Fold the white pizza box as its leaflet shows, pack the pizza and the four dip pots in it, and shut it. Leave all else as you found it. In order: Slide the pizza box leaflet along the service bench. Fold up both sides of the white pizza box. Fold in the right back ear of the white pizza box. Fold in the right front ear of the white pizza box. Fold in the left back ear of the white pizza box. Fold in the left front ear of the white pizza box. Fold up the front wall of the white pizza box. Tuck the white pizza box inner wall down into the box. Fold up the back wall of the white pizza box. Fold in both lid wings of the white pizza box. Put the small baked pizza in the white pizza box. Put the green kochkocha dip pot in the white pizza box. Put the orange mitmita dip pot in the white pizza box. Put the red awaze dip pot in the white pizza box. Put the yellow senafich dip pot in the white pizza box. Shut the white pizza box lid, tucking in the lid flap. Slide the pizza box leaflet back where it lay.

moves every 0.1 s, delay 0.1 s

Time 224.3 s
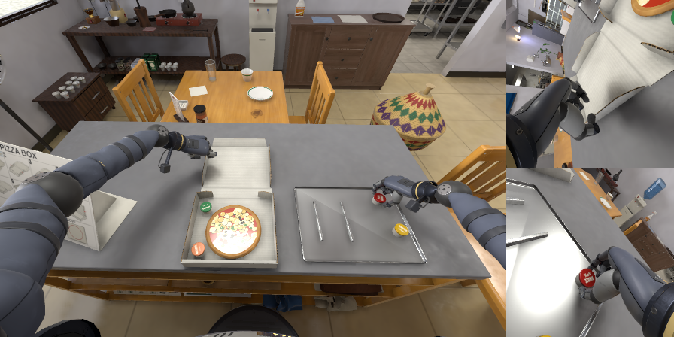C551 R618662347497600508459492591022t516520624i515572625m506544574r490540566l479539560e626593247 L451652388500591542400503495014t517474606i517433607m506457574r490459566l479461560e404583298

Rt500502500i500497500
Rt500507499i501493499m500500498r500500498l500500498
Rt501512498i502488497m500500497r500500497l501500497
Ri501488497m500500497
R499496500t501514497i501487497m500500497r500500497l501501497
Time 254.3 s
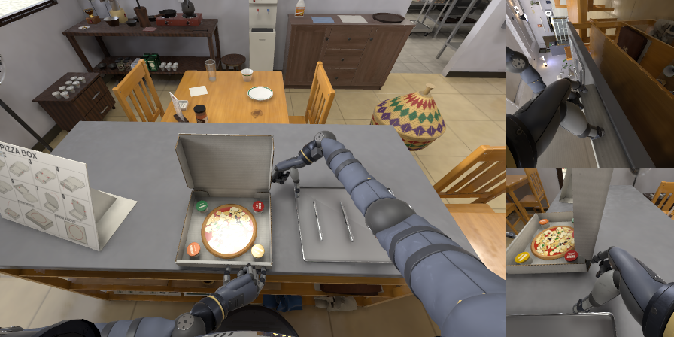C551 R526653349487584447405505530067t515488623i515597626m506544574r490540566l479539559e573600295 L494660284500560580400500500057t516499625i515398623m506457574r490460566l479461559e392615239

R500499495513485500500i503498501 Li498508502
R500499494513487502500 Li498509502
R501501492514492505500i503497501 Lt501500501i499509502
R501502489515496508500i505496501e526517476 Li499509501
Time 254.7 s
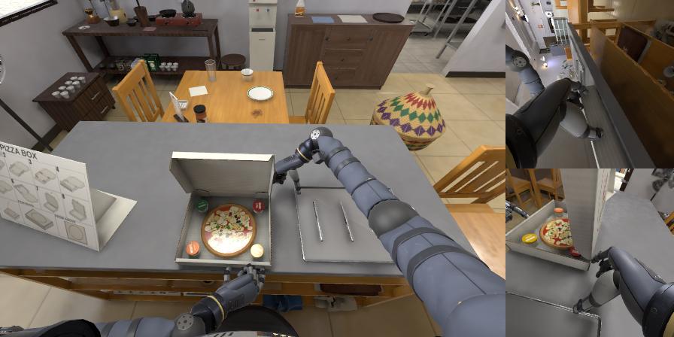C551 R526652348497593462401501510068t515488623i514598625m506544574r490540566l479539559e576601293 L495660284501560580400500501054t514499624i515402625m506457574r490460566l479461559e392615239

R501502485516497510500 Li499510501
R499502482515496511500 Li498510501
R495503481513493510500i508497502
R490503480511489508500 Li497508501
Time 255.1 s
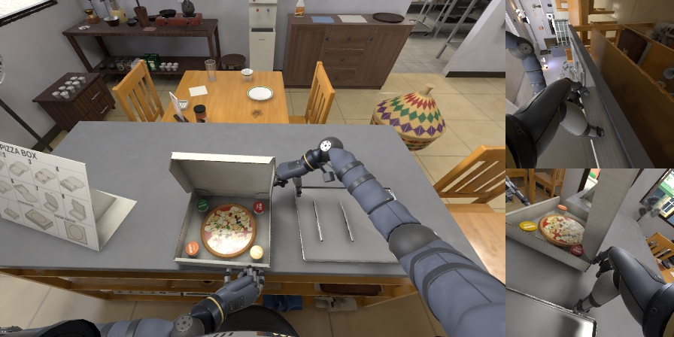C551 R526652346486598486401486506067t515488623i511596625m506544574r490540566l479539559e586608282 L495660283502561580400501502052t515499625i517407625m506457574r490460566l479461559e392614239

R484503481506484506500
R480504483502479504500i510498501 Li496505500
R477505486501477502500i510501501 Li495503500
R477508489500478501500i511503501 Lt495498500i495502500
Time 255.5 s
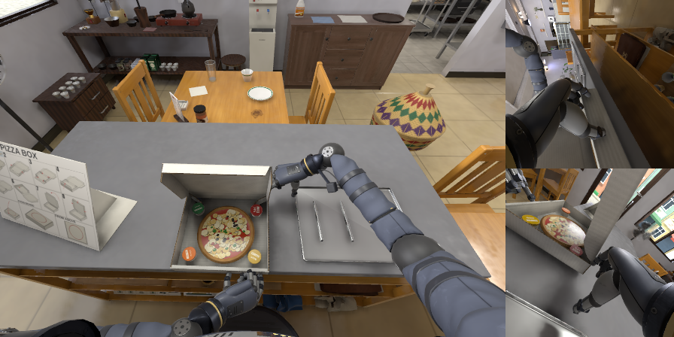C551 R522651344477597498403477490064t515488623i511591626m506544574r490540566l479539559e586610280 L495660281503562579400501503051t519500625i518411626m506457574r490460566l479461559e391614238

R477510493498480500500i511507500 Lt493496500i494500500
R476510496497482499500i511514499 Li494499500
R476509499498483499500i512517498 Lt489494499i493498499
R476509500498485500500i512520498 Lt488493500i492497499
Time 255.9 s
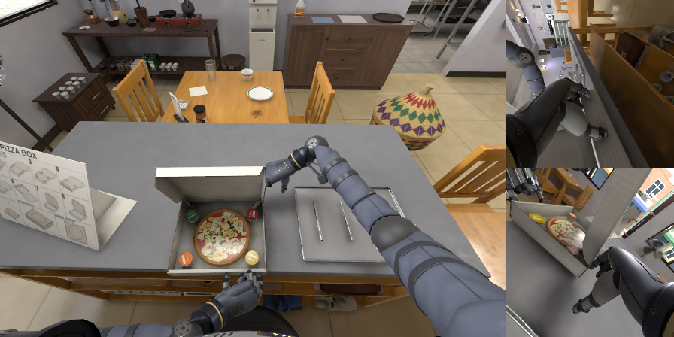C551 R513652347476597494408475470058t515488623i513579627m506544574r490540566l479539559e575606289 L495660280501562578400500502053t522503624i518413626m506457574r490460566l479461559e391614238

R476508498498487500500i513522498 Lt487491500i493495498
R475506494499489500500i514526498 Lt486490500i494494498
R475504490499492500500i515528497 Lt484489500i496494499
R476504487498494500500i515529496 Lt482488500i497495499
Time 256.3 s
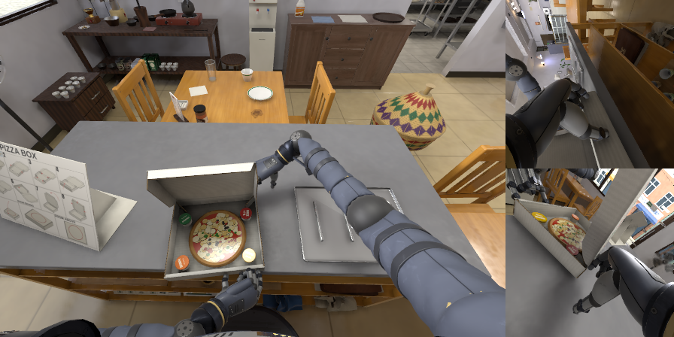C551 R505653350476597490413474458058t515488623i515578627m506544574r490540566l479539559e562599297 L494660281498562578400499498055t524504624i512411625m506457574r490460566l479461559e393615237

R482505486i516531495 Lt480485500i498496499
Ri515534494 Lt479482500i501499500
Ri516535493 Lt478481500i503501501
Ri516537492 Lt476479500i503502501
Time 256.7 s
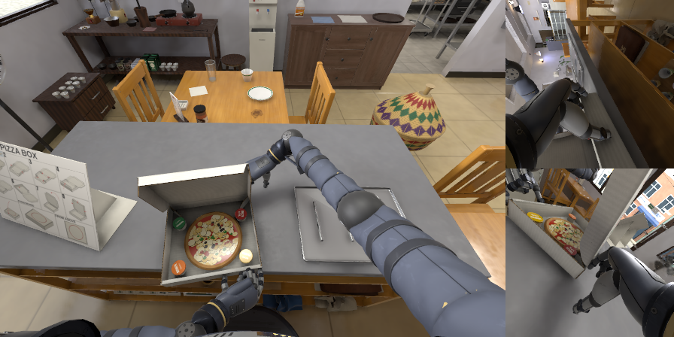C551 R500653350476597490414474457058t515488623i517578627m506544574r490540566l479539559e558598298 L494660281495562578400499495061t527507623i511405624m506457574r490460566l479461559e393616236

R494506487i516537492 Lt475478499
Ri516533492 Lt471477498i501501500
Lt471476498i501501500
Ri517528492 Lt470477497
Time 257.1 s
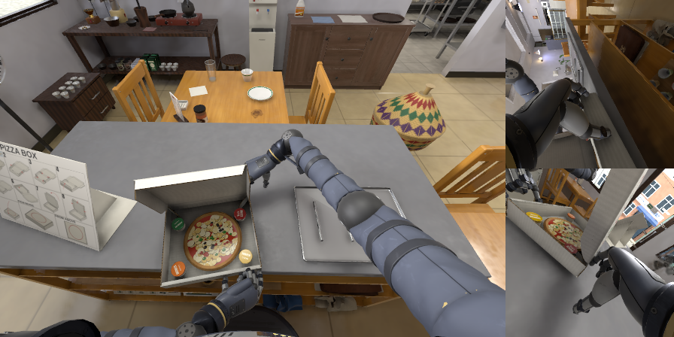C551 R500652350476596489413474458064t515488623i516590626m506544574r490540566l479539559e558598298 L494660281495563578400499494057t528504624i514407625m506457574r490460566l479461559e394616236

Lt470477497
Lt471476497
Ri518525493
Ri518523494 Lt472479498
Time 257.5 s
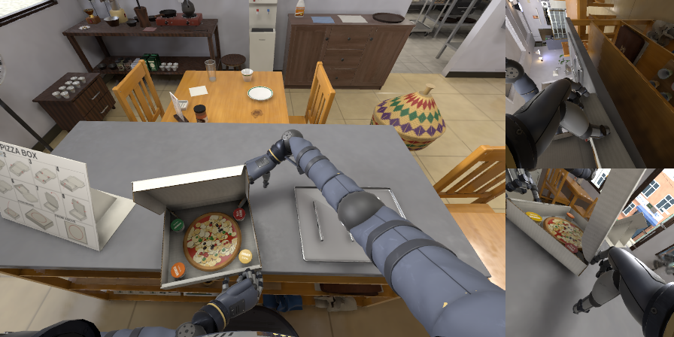C551 R499652350476596490413474458065t515488623i515593625m506544574r490540566l479539559e558598298 L494661281495563577400499494053t527500624i515408625m506457574r490460566l479461559e394616236

Ri519520494
Ri522517495 Lt471483498
Lt471484498
Ri523511497
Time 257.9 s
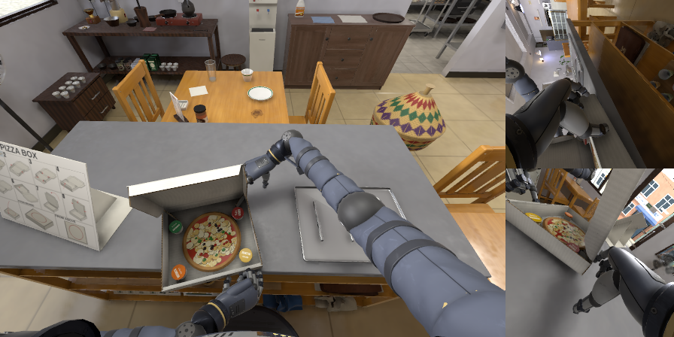C551 R499652350475596489413473458069t515488623i511602623m506544574r490540566l479539559e558599298 L494661281496563578400500495049t527496624i515408625m506457574r490460566l479461559e394616236

Ri523509498 Lt470485498
Ri522507499
Ri522506499 Lt469486498
Ri522504500 Lt469487498
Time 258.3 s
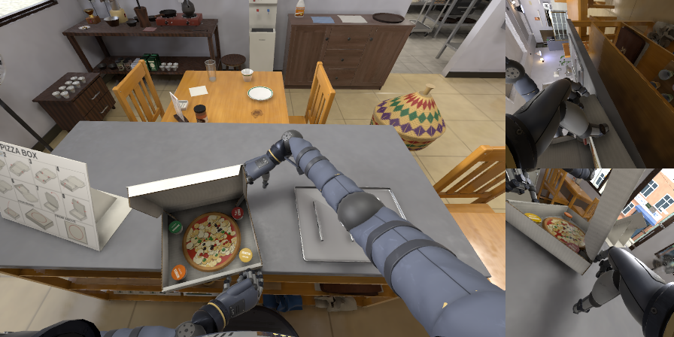C551 R499652350475596489413473459069t515488623i511601623m506544574r490540566l479539559e559599298 L494661281497563578400500495049t527496624i515408625m506457574r490460566l479461559e394616236

Ri521504500
Ri521504501 Lt469488498
Ri520505501 Lt468488498
Ri520507500 Lt468489498
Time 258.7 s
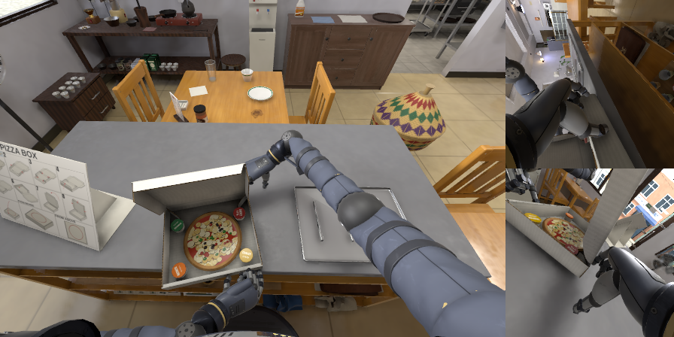C551 R499653350475596489413473458065t515488623i512592625m506544574r490540566l479539559e558599298 L494661281497563578400500495050t526497624i515408625m506457574r490460566l479461559e393616236

hold
Ri519511498 Lt471492497
Ri518514498 L499498514t473493497
Ri517516498 Lt473492497
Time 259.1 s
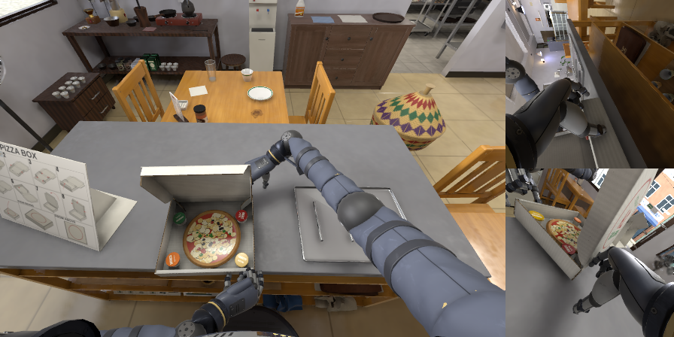C551 R499653349476596489413474457061t515488623i517585627m506544574r490540566l479539559e558599297 L494661281497563578400501496050t521497625i515408625m506457574r490460566l479461559e393616236

Ri515519497
Ri515521497 Lt473488497
Ri515523496
Ri514525496 Lt473486497
Ri514526495
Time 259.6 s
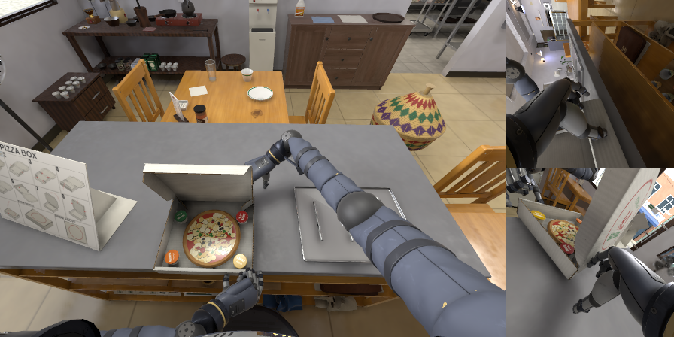C551 R499653349476597489414474457060t515488623i520582627m506544574r490540566l479539559e558598298 L494661281497563578400501495055t521502624i515408625m506457574r490460566l479461559e393616236

Ri513527495 Lt474483498
Ri513528494 Lt474482498
Ri512529494 Lt474481498
Ri511530494 Lt474480498
Ri510530494 Lt474479498
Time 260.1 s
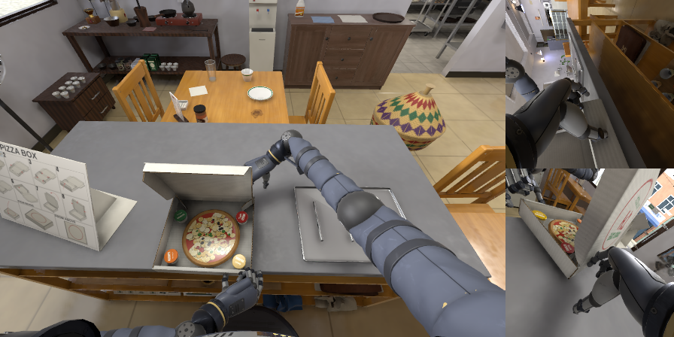C551 R499653349476597489414474457061t515488623i520583627m506544574r490540566l479539559e558598298 L494661281496562578400501495057t521504624i515408625m506457574r490460566l479461559e393616236

Ri509529493 Lt474478498
Ri508528493 Lt475477498
Ri509527493 Lt475476498
Ri510524494 Lt475476498
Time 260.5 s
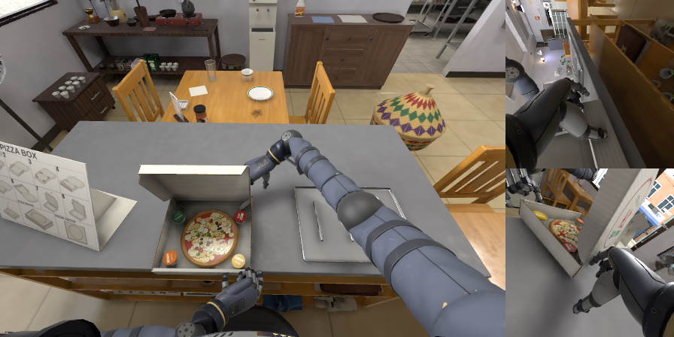C551 R499653349476597489414474457065t515488623i515592626m506544574r490540566l479539559e558598298 L494661281496562578400501495056t521504624i515408625m506457574r490460566l479461559e393616236

Ri513521494 Lt475477498
Ri514518495
Ri515516496
Ri516514497 Lt475479497
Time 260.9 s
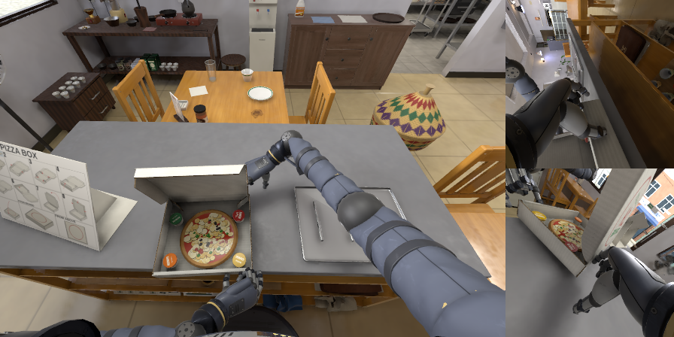C551 R499653349476596489413474458067t515488623i511597624m506544574r490540566l479539559e558599298 L494661281496562578400500495052t521499625i515408625m506457574r490460566l479461559e393616236

Ri516513498
Ri517511499
Ri518509499
Ri518509499
Ri519509499
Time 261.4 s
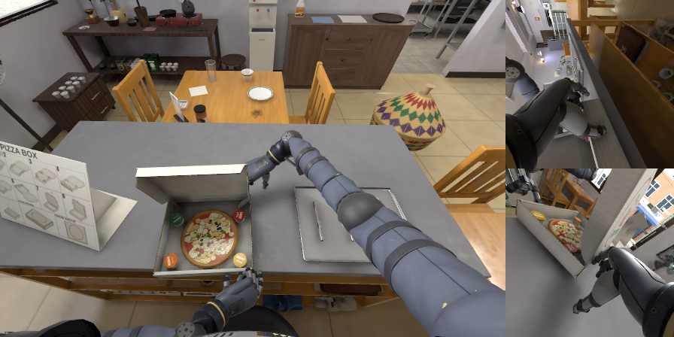C551 R499653349476596489413474458066t515488623i512594625m506544574r490540566l479539559e558599298 L494661281497562578400500495050t521497625i515408625m506457574r490460566l479461559e393616236

Ri519509500 Lt475482497
Ri520508500 Lt475483497
Ri520508500 Lt475484497
Lt475485497
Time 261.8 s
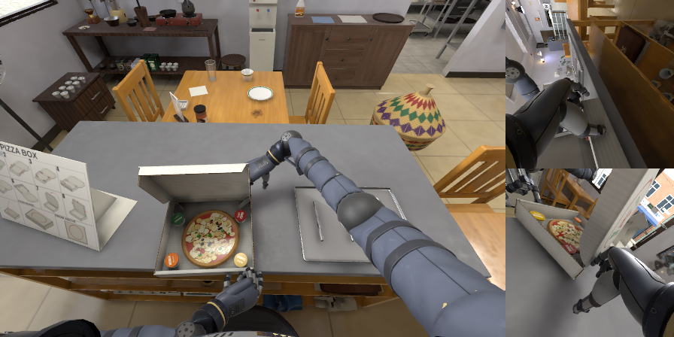C551 R499653349476596489413474458063t515488623i512589626m506544574r490540566l479539559e558599298 L494661281497562578400500495048t521495625i515408625m506457574r490460566l479461559e393616236

Lt475487497
Ri519514498 Lt475488497
Ri519515498 Lt475489497
Ri519516497 Lt474490497
Ri519517497 Lt474491497
Ri519518497
Lt474492497
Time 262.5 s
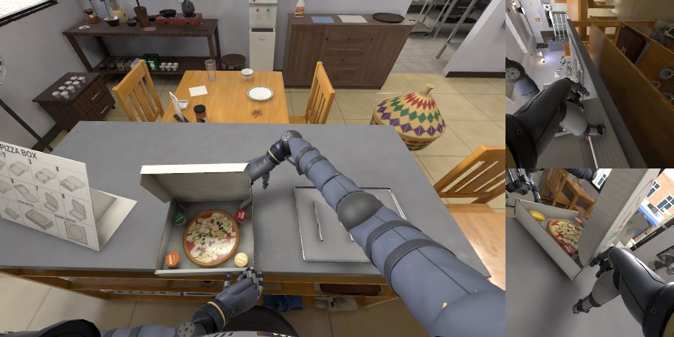C551 R499653349476596489413474457063t515488623i514587626m506544574r490540566l479539559e558599298 L494661281497562578400500496048t520495625i515408625m506457574r490460566l479461559e393616236

Lt474493497
Ri519518497 Lt473493497
Ri520518497 Lt473494497
Lt473494497
hold
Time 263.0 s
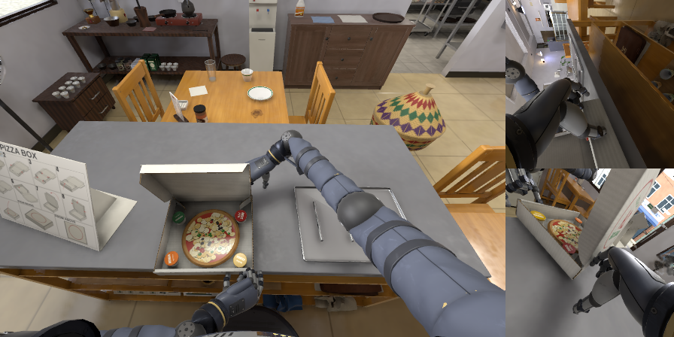C551 R499653349476596489413474457063t515488623i514588626m506544574r490540566l479539559e558599298 L494661281497562578400501496052t520500624i515408625m506457574r490460566l479461559e393616236

Ri519518497
Lt473486498
Ri517519496 Lt473484498
Ri515521495 Lt474482498
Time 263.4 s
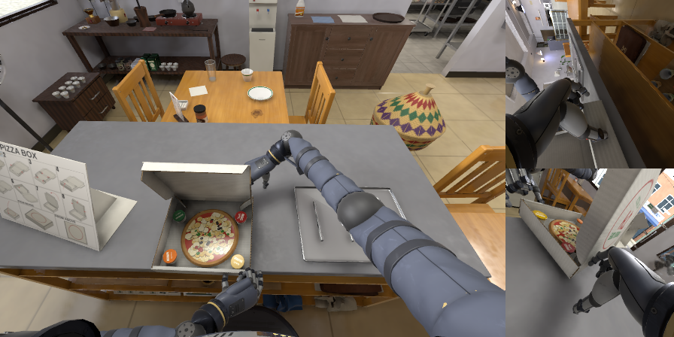C551 R499653349476596489413474457062t515488623i518587627m506544574r490540566l479539559e558599298 L494661281496562578400501495059t521506623i515408625m506457574r490460566l479461559e393616236

Ri515522495 Lt474480498
Ri515524495 Lt474479498
Lt474478498
Ri514525495 Lt474477498
Lt475476498
Ri514525494 Lt475475498
Ri513525494 Lt475474498
Ri513526493 Lt475473498
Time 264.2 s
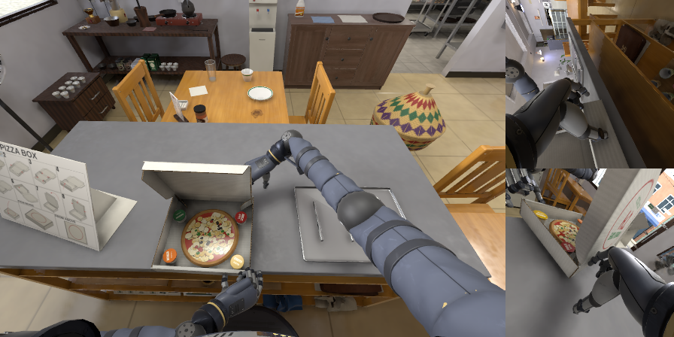C551 R500653349476597489414474457062t515488623i519587627m506544574r490540566l479539559e558598298 L494661281496562578400500494058t521505624i515408625m506457574r490460566l479461559e393616236

R496506489 Lt475472498
R496509489i512527493 Lt476472498
R496510489i511526494 Lt476471498
R496510489i511526494 Lt476471498
R496510489i511525494 Lt476471498
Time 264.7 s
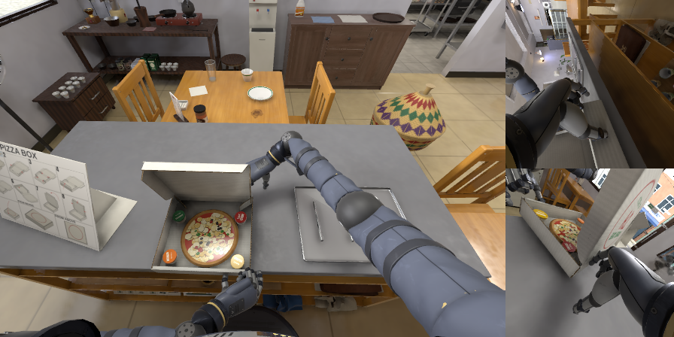C551 R499654350476596489414474457063t515488623i516589626m506544574r490540566l479539559e557598298 L494661281496562578400500494057t521504624i515408625m506457574r490460566l479461559e393616236

R496510489i513523495 Lt476471497
R497510489
R497510489i516520496
R497509488i517517496
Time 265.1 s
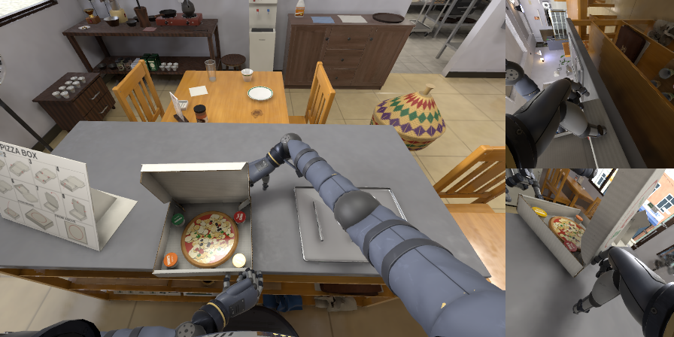C551 R499656350476596489413474458066t515488623i512594625m506544574r490540566l479539559e556598298 L494661281496562578400500495049t521496625i515408625m506457574r490460566l479461559e394616236

Ri518515497 Lt476481497
Ri518513498 Lt476485497
Ri519512499 Lt476487497
Ri520512498 Lt475488497
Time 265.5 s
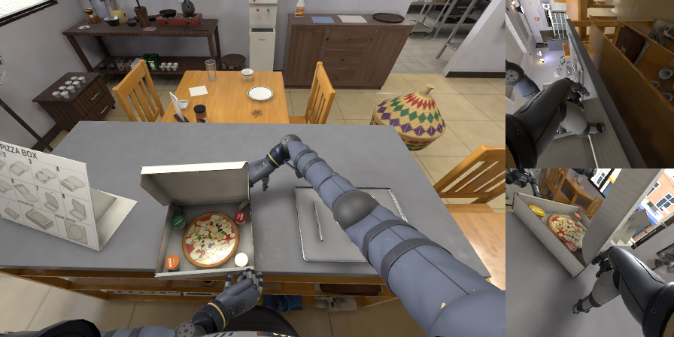C551 R499657350476596489413474459066t515488623i511595625m506544574r490540566l479539559e556598298 L494661281496563578400500495044t521491625i515408625m506457574r490460566l479461559e394616236

Ri521514497 Lt475491497
R499505489 L500499515t475493497
R499504491500495500500 L499499512503503501500t475494497
R498503493500496500500 L499499510502502500500t475496497
